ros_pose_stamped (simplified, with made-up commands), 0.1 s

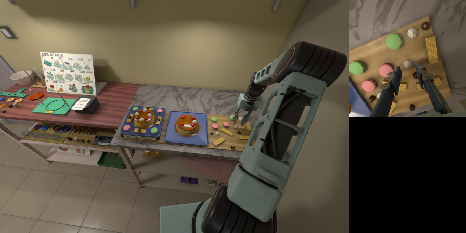R 515 -312 66, -1 0 -100, -33 -94 0, 35. Base. Camera 0 127 695, 69 -7 -72, -10 -99 0
pose: {position: {x: 0.5147, y: -0.3121, z: 0.0655}, orientation: {x: -0.986, y: 0.168, z: 0.005, w: 0.001}}
gripper: {position: 0.0345}
base: {forward: 0.0000, left: 0.0000, turn_left: 0.000}

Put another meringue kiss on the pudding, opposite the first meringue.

pose: {position: {x: 0.5147, y: -0.3119, z: 0.0608}, orientation: {x: -0.986, y: 0.168, z: 0.004, w: 0.001}}
base: {forward: 0.0001, left: 0.0001, turn_left: 0.000}
